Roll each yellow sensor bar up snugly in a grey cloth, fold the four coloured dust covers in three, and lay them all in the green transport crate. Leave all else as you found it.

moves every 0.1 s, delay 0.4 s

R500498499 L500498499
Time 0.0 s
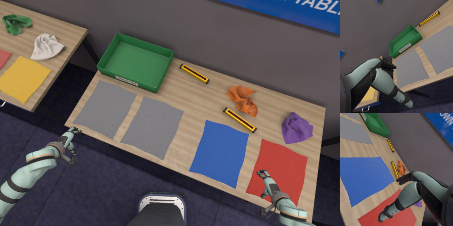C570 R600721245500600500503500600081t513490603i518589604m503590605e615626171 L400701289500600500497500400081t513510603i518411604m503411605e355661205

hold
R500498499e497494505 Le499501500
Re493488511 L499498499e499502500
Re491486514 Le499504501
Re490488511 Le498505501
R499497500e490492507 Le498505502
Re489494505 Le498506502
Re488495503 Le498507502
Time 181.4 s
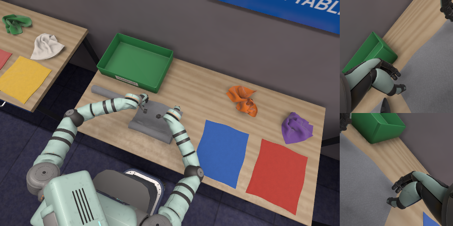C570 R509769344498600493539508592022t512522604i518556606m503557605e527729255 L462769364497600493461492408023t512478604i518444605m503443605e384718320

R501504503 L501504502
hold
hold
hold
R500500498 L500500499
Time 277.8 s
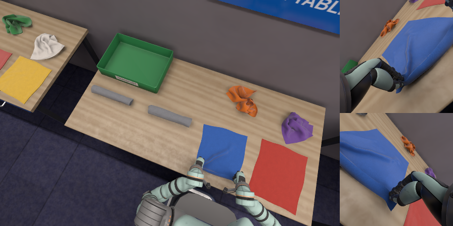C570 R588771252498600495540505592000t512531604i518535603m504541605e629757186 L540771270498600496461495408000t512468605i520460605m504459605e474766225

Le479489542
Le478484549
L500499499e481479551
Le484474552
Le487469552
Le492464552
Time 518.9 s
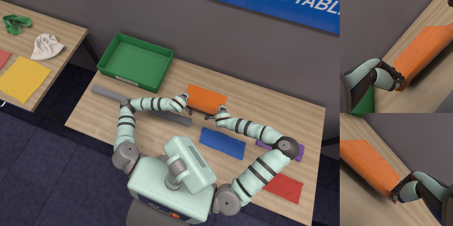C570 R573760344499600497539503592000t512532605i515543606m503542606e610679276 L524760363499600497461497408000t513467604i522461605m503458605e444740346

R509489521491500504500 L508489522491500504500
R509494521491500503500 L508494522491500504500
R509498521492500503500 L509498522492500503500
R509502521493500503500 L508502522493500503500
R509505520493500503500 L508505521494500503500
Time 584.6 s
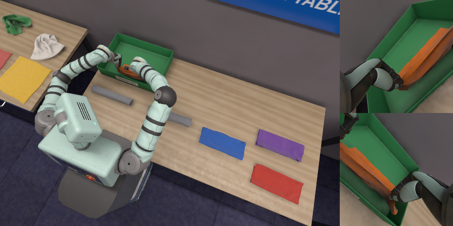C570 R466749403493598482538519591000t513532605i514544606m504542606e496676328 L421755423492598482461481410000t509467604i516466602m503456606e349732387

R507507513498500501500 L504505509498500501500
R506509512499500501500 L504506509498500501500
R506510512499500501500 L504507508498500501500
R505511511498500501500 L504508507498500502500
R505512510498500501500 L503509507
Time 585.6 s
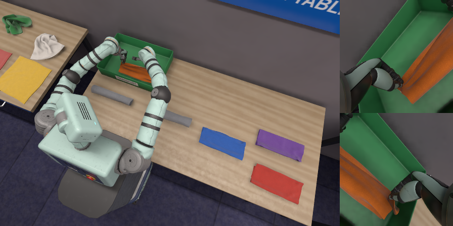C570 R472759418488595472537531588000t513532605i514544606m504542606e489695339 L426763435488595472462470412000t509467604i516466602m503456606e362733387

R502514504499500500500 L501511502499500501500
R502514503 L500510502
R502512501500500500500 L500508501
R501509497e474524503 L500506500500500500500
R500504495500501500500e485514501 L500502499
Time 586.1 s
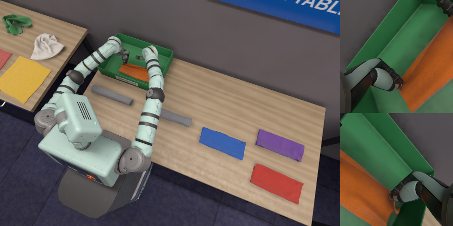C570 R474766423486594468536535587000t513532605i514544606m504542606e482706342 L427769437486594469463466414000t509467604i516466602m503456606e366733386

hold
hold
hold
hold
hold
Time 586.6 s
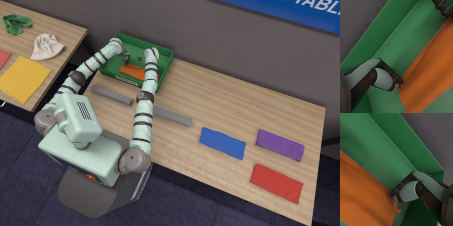C570 R475773425485593466536537586000t513532605i514544606m504542606e469718345 L428774439486593467463464414000t509467604i516466602m503456606e368734386

R500497499504500498500t501517493i502489495m500495496e524486498 L500499499501499499500t505486495i500502499m501506497
R500499496506500497500t500506497i503498499m500504499 L500499499503499498500t505496498i501491502m500498498
R502501490t500492499i502510500m500511500 Lt504509500i501482504m500489500
Rt499487500i502514500m500513500 L500498498t504513500i501479503m500489499
Rt499485500i502516500m500513500 Lt502514501i500482502m501487499
Rt499491500i502509500 Li500482499m501490498
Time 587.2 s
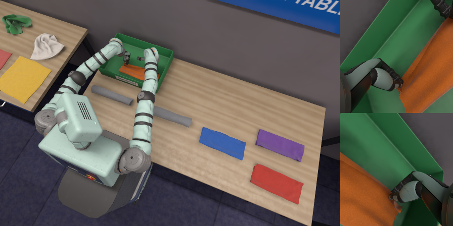C570 R474773426488595470537532587000t513533605i514544606m503542606e478711344 L428774439487594468463466413000t509467604i517466602m503456606e367735386

Rt500497500i501503500 Lt500503500i500486499m500494499
Li500493500m500499500
Li500502501m500502501
Li500505501
hold
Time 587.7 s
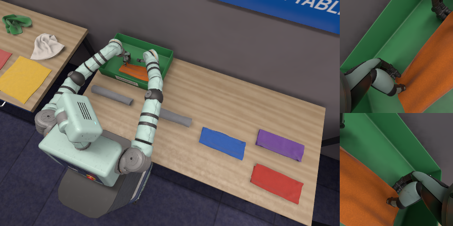C570 R475773424488595471537531587027t512519604i518559605m503558606e481709343 L428774439488594470463467413027t513480604i517441605m504440605e367735386

Lm500501500
Li500501500
hold
hold
hold
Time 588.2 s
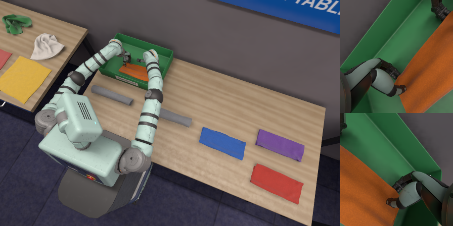C570 R475773424488595471537531587027t513520605i518559605m503559606e481709343 L428774439488594470463467413027t513480604i517441605m504441605e367735386

R500498496
hold
R500498496
R500498496501500500500
R500498497
hold
R500498499 L500498500
R502497503503500499500 L502497504503500499500
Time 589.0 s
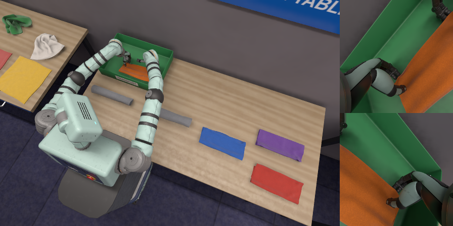C570 R475773424488595472537530588027t513520605i518559605m503559606e482708343 L428774439488594470463467413026t513480604i517441605m504441605e367735386

R504496507506500497500 L504496509506500498500
R505494510510500496500 L506493512509500497500
R505490510512500495500 L506489512511500496500
R504483507513500494500 L504482509513500495500
R502478503513500495500 L502478505513500494500
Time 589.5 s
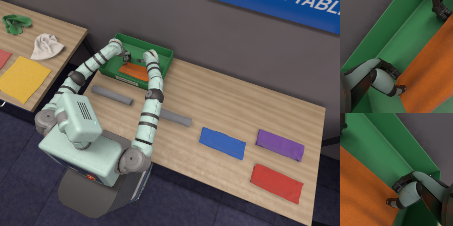C570 R476773426490597476538526589027t513520605i518559605m503559606e481708343 L429773442489596474463472412026t513480604i517441605m504441605e368735386

R500477499508499498500 L500477501508500495500
R498478496503499499500 L499478498503500497500
R496479495501500500500 L497479497502500498500
R494479492 L495479494501500498500
R490479488500500502500e501482494 L494479491500500498500
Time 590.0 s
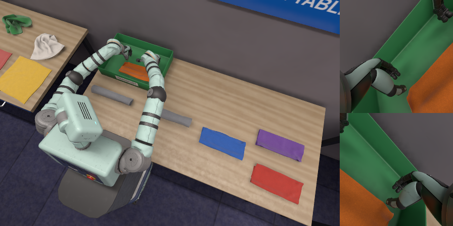C570 R478766431498600496539504592027t513520605i518559605m503559606e485700341 L431766447497600493461492408026t513480604i517441605m504441605e364735386

R489480486 L492480489
R490483487500500502500 L493484489500500499500
R493489490 L494490491
R497494494
L500497498
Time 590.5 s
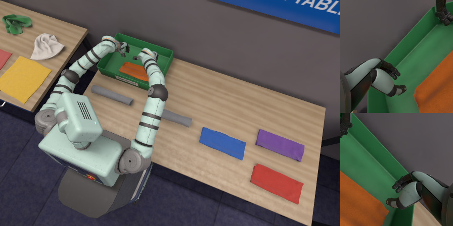C570 R473754427497600498539503592027t513520605i518559605m503559606e487687337 L429754444501600495461496408026t513480604i517441605m504441605e358732387

hold
hold
hold
hold
R500499499
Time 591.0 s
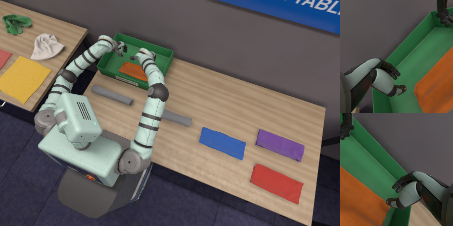C570 R471751425496600498539504592027t513520605i518559605m503559606e488684336 L427752442502600495461496408026t513480604i517441605m504441605e356731387

R500499500 L500499499
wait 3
R493494492500500501500t500497500i500503500m500503500 L494494493t500504500i500496500m500496500
R485491485500500502500t500492500i500508500m500508500 L488490486499500499500t500510500i500490500m500490500
R477488478500501502500t500487500i500513500m500514500 L482487478498500499500t500514500i500487500m500487500
R472486473500501503500 L476486473498500499500t500511500
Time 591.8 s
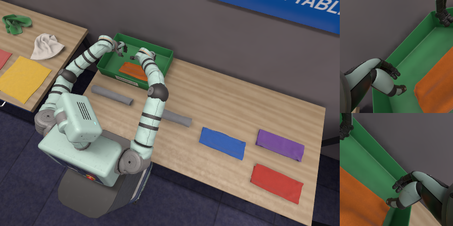C570 R471751425496600498539504592027t513520605i518559605m503559606e488684336 L427752442502600495461496408026t513480604i517441605m504441605e356731387

R469488471499500503500 L474488470497500498500
R470491470499500503500e491481492 L475491470496500498500
R471494470499500503500e490482492 L476493470
R471496470499500503500t500499500e489484493 L476495469497500499500
R472497469498500503500 L476497467496500499500
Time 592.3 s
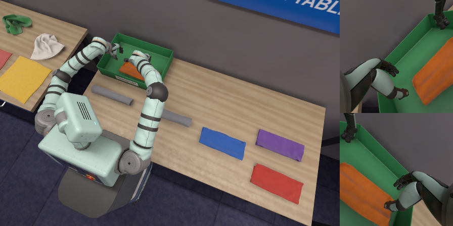C570 R460747415492600498539505592051t513508605i518571606m503572606e486673331 L418747433504600493461495408051t512492604i517429605m504429605e342731386

R472500467498500503500 L476500466496500500500
R472504466499501503500 L476504466496500500500
R473509466498500503500 L476508465496500499500
R475512467498500502500 L477511465
R477515468499500502500 L479515466497500500500e473504480
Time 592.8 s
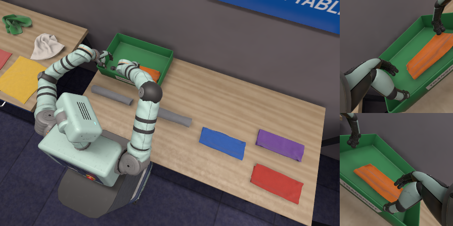C570 R443745399486599497539508592054t513506605i518572606m503573606e480663326 L404745416507599489461492408054t512494604i517428605m504428605e324729381

R481519470 L483519469
R485523473 L486523472
R490522480 L490522479
R494518486 L495518486
R498510492 L498510492
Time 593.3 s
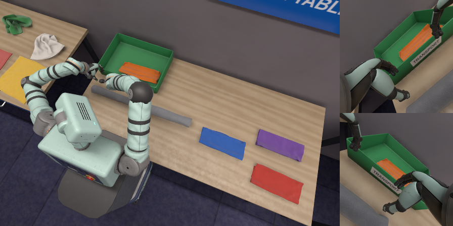C570 R429752382483598495539511591054t513506605i518572606m503573606e470658325 L392752398508598485461489408054t512494604i517428605m504428605e308729370

hold
hold
hold
hold
hold
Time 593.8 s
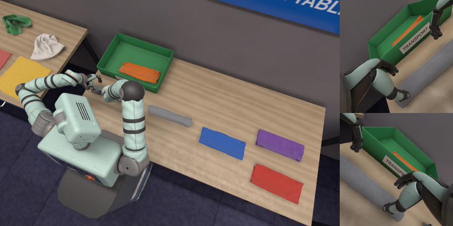C570 R425761374482598495539512591054t513506605i518572606m503573606e465660327 L387761390508598484461488409054t512494604i517428605m504428605e303732365

hold
R501499500 L501499500
hold
L501498499
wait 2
R500503497 L500503497501501499500
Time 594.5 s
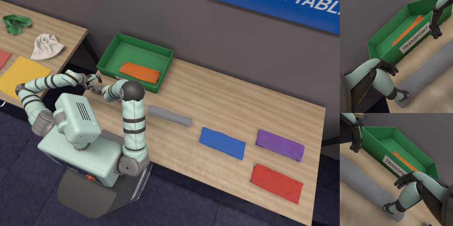C570 R425761375482598495539512591054t513506605i518572606m503573606e465661327 L388761390508598484461488409054t512494604i517428605m504428605e303732365

R500508496501500499500e492506504 L500508495
R500513496502500499500e489509506 L500513494502500499500
R500517497502500499500 L499517494503500499500
R500519497502500499500 L499519496502500499500e499522488
R500519498502500499500e500521514 L501519498502500499500
R500516498e506520513 L501515499
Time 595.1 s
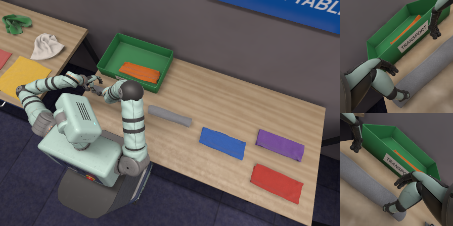C570 R425764374483598496539511592054t513506605i518572606m503573606e464661328 L388764389509598485461489409054t512494604i517428605m504428605e302734364

R501511499501500500500e506517510 L501510499
R501505499 L500505498
hold
hold
L501498499
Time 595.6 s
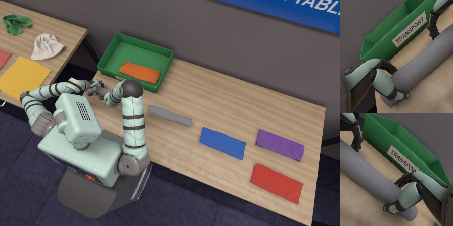C570 R424775373485599498539508592054t513506605i518572606m503573606e462670333 L387775388510599488460493408054t512494604i517428605m504428605e302744358

hold
Rt500502500i500498500m500497500 Lt500496500i500503500m500503500
Rt500504500i500496500m500495500 Lt500494500i500505500m500505500
Ri500496500m500495500
Rt500504500i500495500m500495500 Lt500495500i500505500m500505500
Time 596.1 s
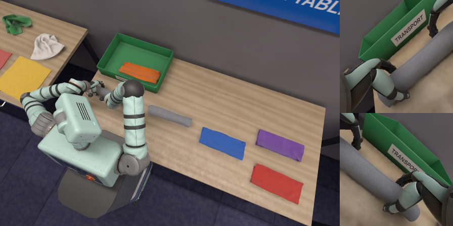C570 R424776373485599499539507592054t513506605i518572606m503573606e463671334 L387776388510599488460493408054t512494604i517428605m504428605e302745358

Rt500504500i500495500m500495500 Lt500496500i500505500m500505500
Rt500504500i500495500m500494500 Lt500496500i500505500m500505500
Rt500504500i500495500m500494500 Lt500496500i500505500m500505500
Rt500504500i500494500m500494500 Lt500496500i500505500m500505500
Rt500504500i500494500m500494500 Lt500496500i500505500m500505500
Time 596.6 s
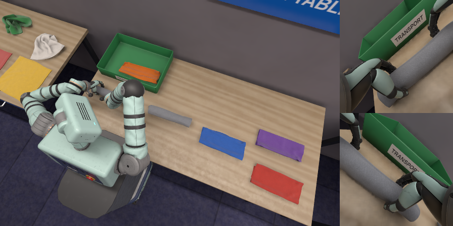C570 R425776373485599499539507592045t513510605i518567606m503567606e463671334 L387776388510599488460493408042t513488604i517433605m504433605e302745358

Rt500505500i500494500m500494500 Lt500496500i500506500m500506500
Rt500505500i500494500m500494500 Lt500495500i500506500m500506500
Rt500506499i500493499m500493499 Lt500499500i500507500m500506500
Rt500502500i500493500m500492499 Li500508499m500507499
Ri500492499m500494498 Li500509499m500508499
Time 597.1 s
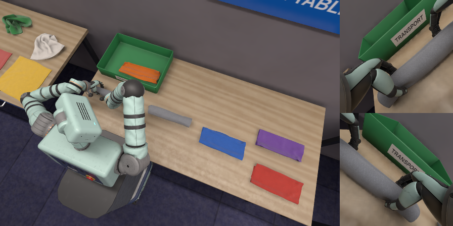C570 R425776373485599499539507592033t513514605i518559606m503559606e463671334 L387776388510599488460493408032t513485605i517440606m504440606e302745358

Rm500498499 Li500509499m500508499
Rt500504499i500491499 Lt500497500i500503499m500508499
Rt501509499i500494498m500496499 Lm500506499
Rt501517497i499489496m501493498 Lt501487498i500509497m500505497
Rt502526495i499484494m501491497 Lt501478496i499513496m500507496
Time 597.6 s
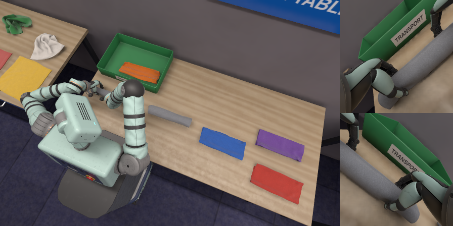C570 R425776373485599499539507592032t512510605i518554606m503555606e463671334 L387776388510599488460493408032t513490605i518446606m504445607e302745358

Rt502527494i499483493m501491496 Lt502472494i499517494m500509495
Rt502527494
hold
hold
Lt502472494m500509497
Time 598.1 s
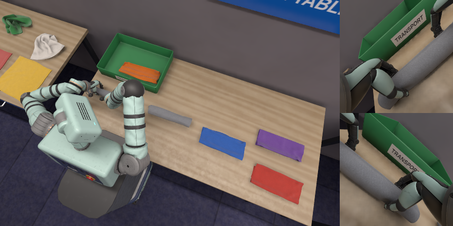C570 R425776373485599499539507592030t513511605i519554606m504554606e463671334 L387776388510599488460493408030t513490605i517447606m503447606e302745358

Rt502527494i498483494m500491497 Li500517494
hold
Rm500491497 Li499517494
Rt502528494i498482494m500490497 Lt502471493m501509496
Li498518493m501510496
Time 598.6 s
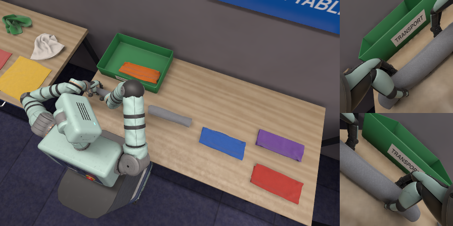C570 R425775373485599499539507592030t513511605i519553606m504554605e463671334 L387775388510599488460493408030t513490605i518448606m503448606e302745358

Rm500490496 Lt502470493
Rt502529493i499481493
Rm500490496
hold
hold
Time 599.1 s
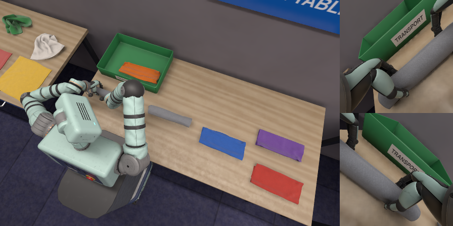C570 R425775373485599499539507592030t512510605i517553606m504553606e463671334 L387775388510599488460493408030t513491605i517448606m504448606e302745358

L500498499501500500500
hold
L500499499
hold
hold
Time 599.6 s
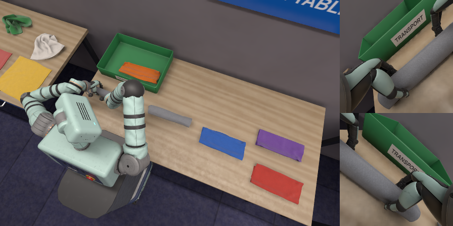C570 R424775373485599499539507592030t512510605i515552606m503552606e463671334 L387775388510599488460493408030t513491605i517448606m504449606e302745358

Li500518493
hold
hold
hold
Lm500510496
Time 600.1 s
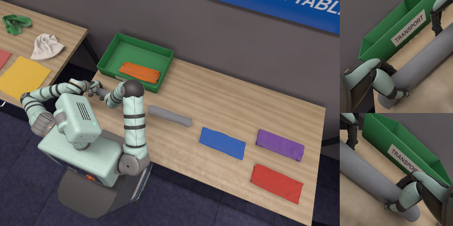C570 R424775373485599499539507592030t512510605i515552606m503552606e463671334 L387776388510599488460493408030t513491605i517449606m504449606e302745358

hold
Lt500488499i500505499m500502499
Lt501479498i499510497m500505498
Lt501471494i499515494m500508496
Lt502468493i499518493m500510496
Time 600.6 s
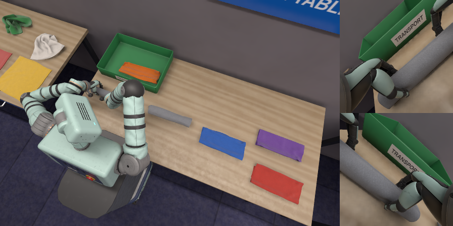C570 R425775373485599499539507592030t512510605i515552606m503552606e463671334 L387776388510599488460493408030t513491605i518449606m503449606e301745358

hold
hold
hold
Rt501512499i502495499m500498499
Rt502520497i502490497m500495498
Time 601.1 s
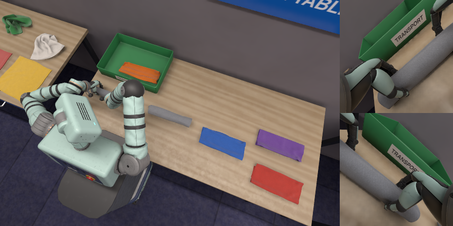C570 R425775373485599499539507592030t512510605i515551606m503552606e463671334 L387776388510599489460493408030t513490605i518448606m503448606e301745358

Rt503528494i501485494m500492497
Rt503531493i500482493m501491496 Lm501510496
Li498518493
hold
hold
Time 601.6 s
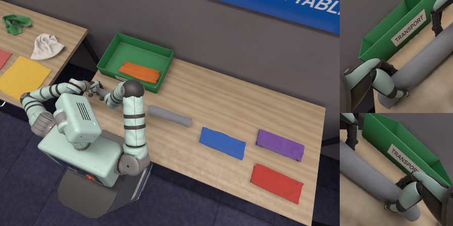C570 R425775373485599499539507592030t512510605i517552606m503553606e463671334 L387775388510599488460493408030t513491605i519448606m503448606e301745358

hold
hold
hold
hold
hold
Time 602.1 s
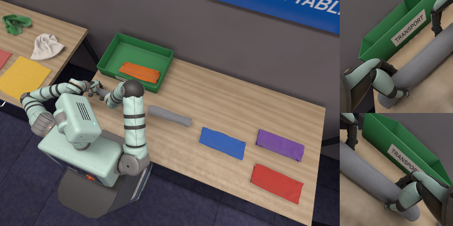C570 R425775373485599499539507592030t512510605i518552606m504553605e463671334 L387775388510599488460493408030t513491605i518449606m503449606e301745358

R500489499 L501488499t502467492
R501477499499500501500 L501477500499499501500
R502465500t503531493 L502465501
R504457502 L503456502
R507452507m500490496 L506452507
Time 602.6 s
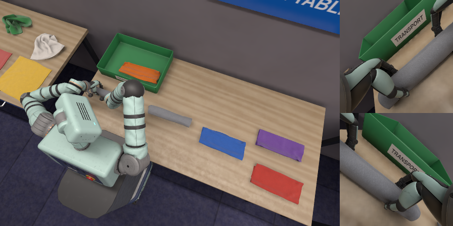C570 R425775373485599499539507592030t512510605i518552606m504553606e463671334 L387775388510599488460493408030t513491605i518448606m503449606e301745358

R511453513 L510453512e514474521
R515461518t503531492m500489496 L514461518m501511495e521483522
R518470521 L518470523e524491522
R522478527501500499500 L522478528502500499500e528499521
R526484532503500499500 L526483531504500498500e532506520
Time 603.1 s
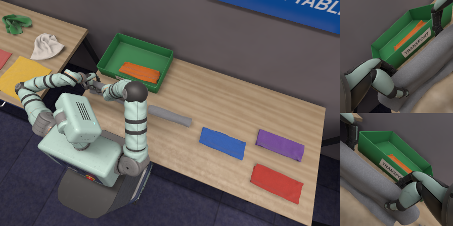C570 R427752377484599498539508592030t512511605i518553607m504553606e471657323 L390752392510599488461492408030t513490605i518448606m503448606e305728369

R529489534505500498500 L529488534505500498500e536511519
R531491536505500498500 L530491536506500498500e537513517
R531495536505500498500i499481493 L530494535506500498500e536514513
R531498535506500498500 L530497534506500497500t502468492
R531499534506500498500 L529499533507500497500
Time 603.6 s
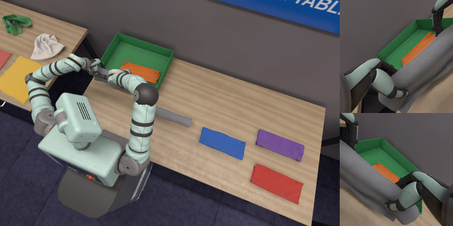C570 R438742391485599501539505592029t512511605i518552606m504553606e479657322 L401742406511599490461495408030t513490605i518448606m504448606e317726378

R530500533506500499500 L530500533507500497500
R530501534506500499500 L530501534507500497500
R530503535506500498500 L530502534508499497500
R529504534506499498500e502525514 L528503533508499497500
R528504532507499497500e501526514 L527504532508500496500
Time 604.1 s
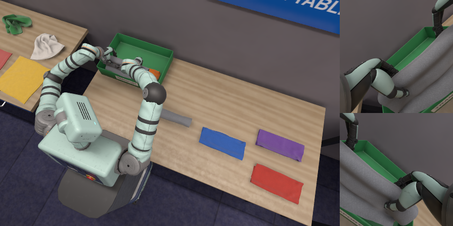C570 R457741413490599513540492592029t512511605i520552607m504553606e487667327 L419741428515599501461507408030t513490605i518448606m504448606e340732385

R526506533507500497500e500531516 L526505534508500496500
R526509535507500497500 L526508534508500497500
R525515535507499497500 L525514534508500497500
R523518533508499498500 L523517533508500496500
R518524527506500498500 L518524527506500497500
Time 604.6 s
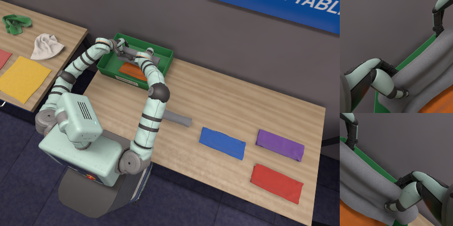C570 R473744433495597524539480590029t513510605i520552607m504552606e489680334 L435744448520597513462520410030t513491605i518448606m504448606e357734387

R512527520503500499500 L512527521504500498500
R507526512e474555509 L507526513
R503523504e472548505 L503522506
R500519497e482531501 L500517499
R498517493e495515499 L498515495
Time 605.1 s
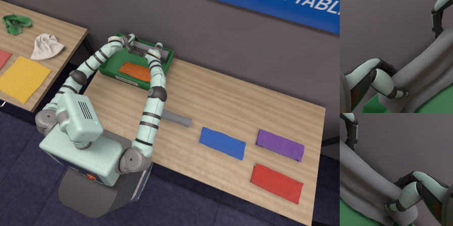C570 R484756451499594533537470588029t512510605i520552607m504552606e483705342 L447756465525594522463531412030t513491605i518448606m504449606e372734385

R497514492e503506499 L498514495
R497514491e505503499 L498513494
R497513490e506501498 L497513493
R497511489e505501499 L497511493
R498504491t503532492 L498506494
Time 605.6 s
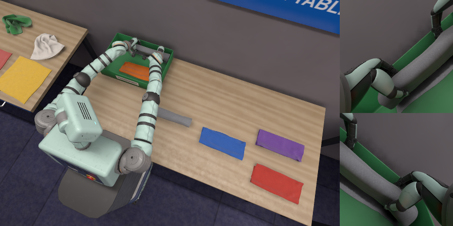C570 R485768452499594533538469587029t512510605i520552607m504552606e477718344 L448767466525594523463531413030t513491605i518448606m504449606e375737384

hold
R499500496
hold
hold
hold
